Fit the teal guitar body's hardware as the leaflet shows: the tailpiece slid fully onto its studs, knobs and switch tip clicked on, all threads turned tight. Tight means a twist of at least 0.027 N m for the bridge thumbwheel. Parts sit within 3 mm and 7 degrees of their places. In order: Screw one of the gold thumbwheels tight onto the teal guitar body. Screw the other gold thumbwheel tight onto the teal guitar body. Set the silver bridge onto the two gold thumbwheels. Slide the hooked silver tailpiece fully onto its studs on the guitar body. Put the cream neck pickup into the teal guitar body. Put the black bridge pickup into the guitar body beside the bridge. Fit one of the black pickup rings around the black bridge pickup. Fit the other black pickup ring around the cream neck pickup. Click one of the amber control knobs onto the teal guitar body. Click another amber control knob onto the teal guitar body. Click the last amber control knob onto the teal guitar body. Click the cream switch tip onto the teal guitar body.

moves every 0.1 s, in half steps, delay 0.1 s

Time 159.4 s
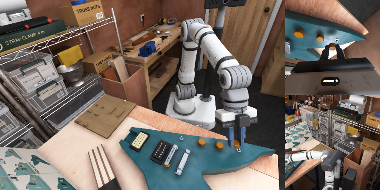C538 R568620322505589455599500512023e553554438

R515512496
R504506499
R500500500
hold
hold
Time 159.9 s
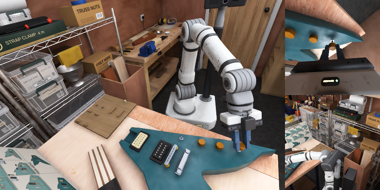C538 R570622321506589455599500513023e554554438

R500506500
R500514500502500500500
R500518500
R500516500
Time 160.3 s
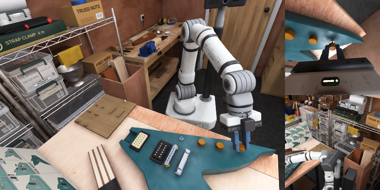C538 R570624321506589456599500513023e554554437

R500516500
R500520500
hold
R500506500
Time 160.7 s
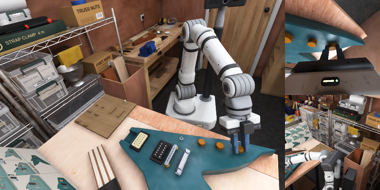C538 R570626321506589455599500513023e554554436

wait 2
R500512500
R500518500
R500526500
R500530500
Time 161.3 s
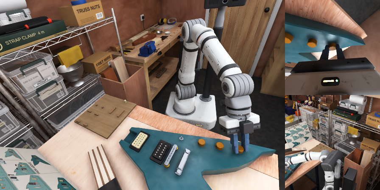C538 R570626321506589454599500513023e554554437

R500530500
hold
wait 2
R500520500
R500512500
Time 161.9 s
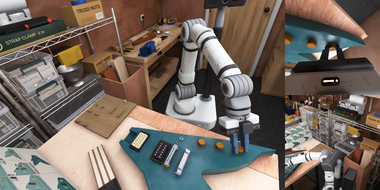C538 R570627321506588454599500513023e554554437

R500504500
R500498500
R500496500502500500500
hold
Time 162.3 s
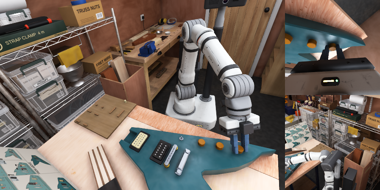C538 R570627321506589456599500513023e554554436

hold
R500496500500500500510
R500496500500500500507
hold
hold
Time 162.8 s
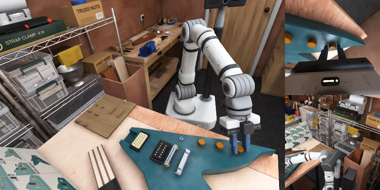C538 R570626321506589456599500513030e554554436

hold
hold
R500474500
R493448503
R468444523500506500500
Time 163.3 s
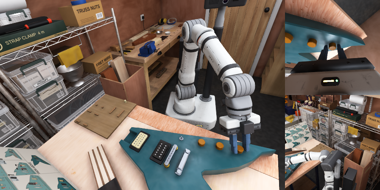C538 R570623321506589456599500513030e554554437

R438462549500514500500
R419480566500518500500
R412490571502520500500
R410498571502522500500
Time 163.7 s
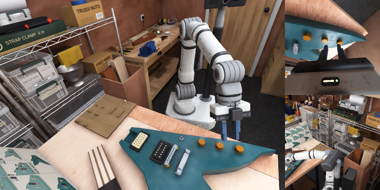C538 R560617329503589455600500506030e552554447

R410500571502524500500
R410502573502526500500
R410504573504528501500
R408504573504530503500
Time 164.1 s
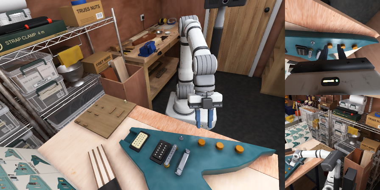C538 R540617346495590456599499488030e554555463

R408504571502530502500
R410506571502532500500
R410508571502534500500
R408508573504534501500
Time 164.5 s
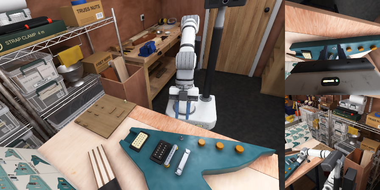C538 R522618360486590459594499467030e560556471

R408506573504536501500
R408508571502536500500
R408508571502538500500
R408510573502538500500
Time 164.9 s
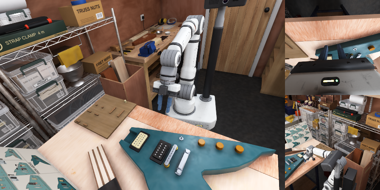C538 R506619373479591464585499448030e566557472

R408510573502538500500
R408512571502538500500
R408512571502538500500
R408514571504536501500
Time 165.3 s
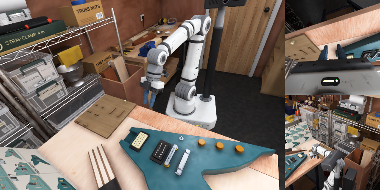C538 R486621389470591472567499426030e571557465

R408514573504534501500
R408516573502534498500
R410518571500532500500
R417520564502528500500
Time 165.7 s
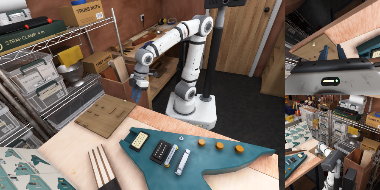C538 R471624402466592480551500414030e569555459

R431522554502524500500
R448520538502518500500
R468518523
R486510512502504502500
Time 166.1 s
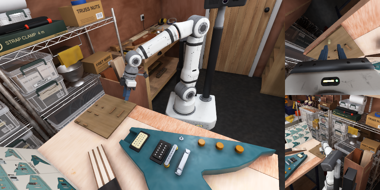C538 R457628413464592486535500406030e562554453

hold
R500500500
hold
hold
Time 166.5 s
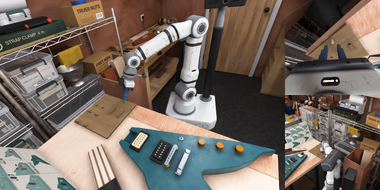C538 R455629414463592487534500406030e561554452

hold
R500510500
R500524500500500498500
R500532500
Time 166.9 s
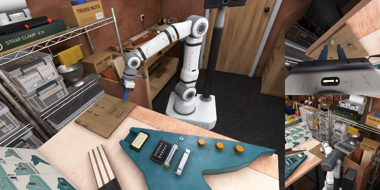C538 R455630414463592487534501406030e561554452

R500530500
R500520500
R500510500
hold
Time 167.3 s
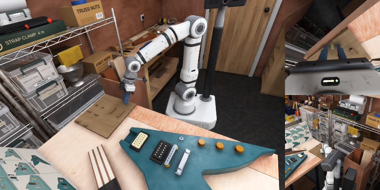C538 R455635414463592487534500406030e559554452

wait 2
R500500498500500500470
hold
R500500500
hold
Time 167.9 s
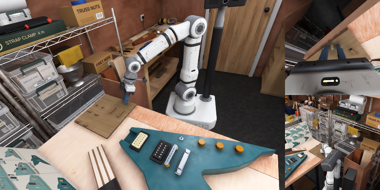C538 R455636414463592487534500406023e559554452

hold
hold
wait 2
R510478487500496500500
R525458471500490500500
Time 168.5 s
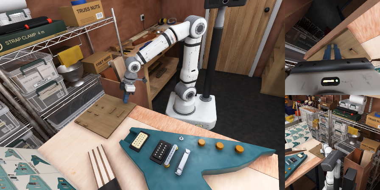C538 R455636414463592487534500406011e559554452

R549452447500482500500
R566462425500474500500
R576472413498466500500
R578476411498464500500
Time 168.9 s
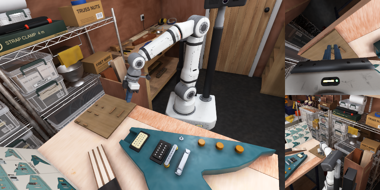C538 R463628404465592484544501410011e564554455

R581480409498464498500
R581480407498464498500
R581482407498464498500
R581484409498464500500
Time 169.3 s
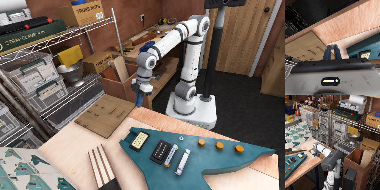C538 R481623384471592474567500426011e565555461

R581486407498464500500
R581488407500464500500
R581490407500464498500
R583492408498466498500
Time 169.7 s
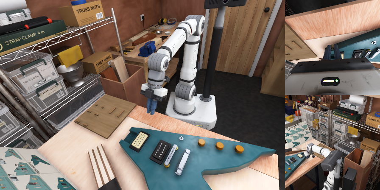C538 R497620366477592468583501444011e559554461

R581494407498468498500
R581496407498468500500
R574502414498472500500
R566506425498476498500
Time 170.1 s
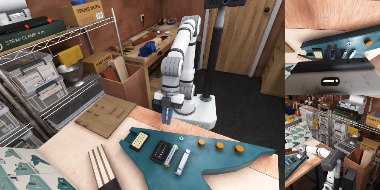C538 R511619350484592464592501461011e555554456

R547512446498484498500
R530514464500490500500
R513510484
hold
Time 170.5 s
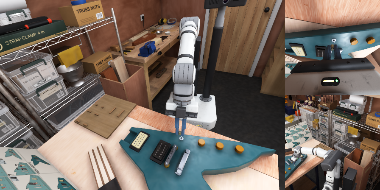C538 R521620338489592462596500473011e552553448

R500502500498500498500
hold
R500500500500500500500
R500502502
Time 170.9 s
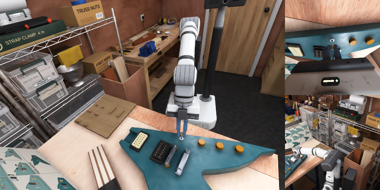C538 R522621338490592461596499473011e552553448

R502508502502500500500
R504514503
R502516500
R500516500
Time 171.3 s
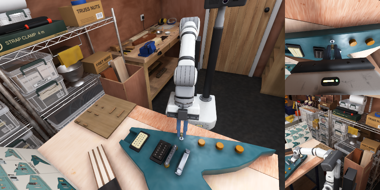C538 R522623338490592462596500473011e552554448

R500514500
R500516498
R500506500
hold
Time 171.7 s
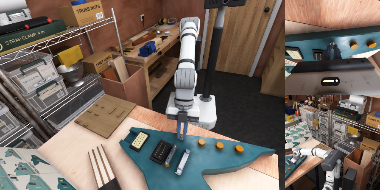C538 R522625338490592462596500473011e552553447

hold
R500512498
R500518498
R500524498
R500530500
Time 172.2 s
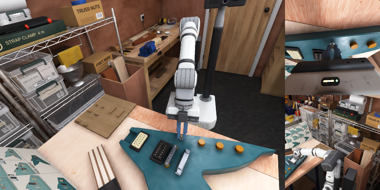C538 R522625338489592461596500473011e552553448

R500532500
hold
hold
hold
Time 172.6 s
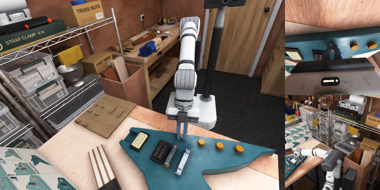C538 R522626338489591460596500473011e552553448

R500516498
R500510498
R500504498
R500498498
hold
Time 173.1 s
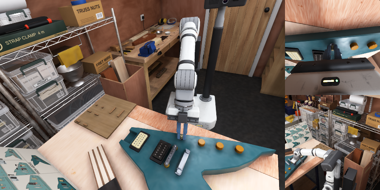C538 R522626338490592462596500473011e552554447

R500496498
hold
hold
R500496498500500500535
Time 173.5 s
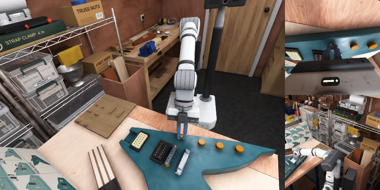C538 R522626338490592463596500473011e552554447

hold
hold
hold
hold
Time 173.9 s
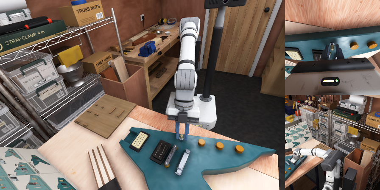C538 R522626338490592463596500473030e552553447

hold
hold
hold
R500486500
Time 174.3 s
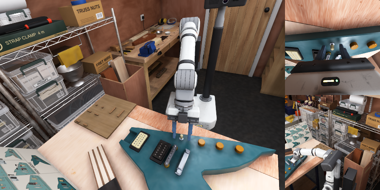C538 R522626338490592463596500473046e552554447

R500460500
R501430506
R504408517
R506402525
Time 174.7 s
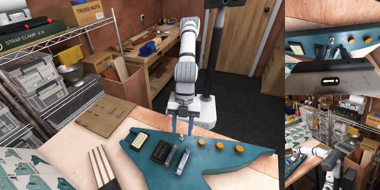C538 R522616339490592463596500473046e552553448

R508410529
R508434526
R505456519
R504478513
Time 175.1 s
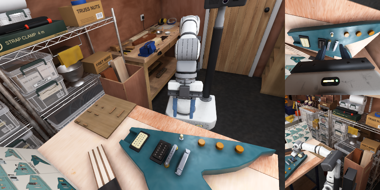C538 R524599345490592463596500473046e554554455

hold
hold
hold
hold
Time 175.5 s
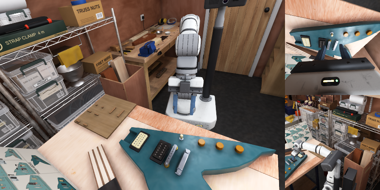C538 R524598345490592463596500473046e554554456

hold
hold
hold
hold
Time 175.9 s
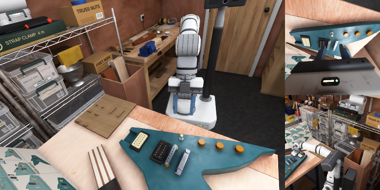C538 R524598345490592463596500473046e554554456

hold
hold
hold
hold
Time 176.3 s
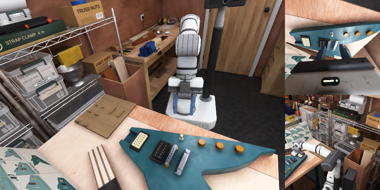C538 R524598345490592463596500473046e554554456

done
